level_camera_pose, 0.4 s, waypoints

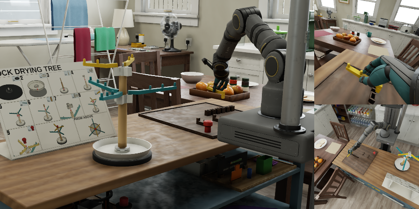R 274 389 2127, -35 84 42, 76 0 65, 7, tips 13 31 105, 18 50 105, 3 50 105. Base. Camera 495, 0 21 98, 100 -2 0
R568597782465584542576500565007t500500500i500500500m500500500 B500500500

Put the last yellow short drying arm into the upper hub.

R553590760448583522538500592000t502517494i500490497m501493498
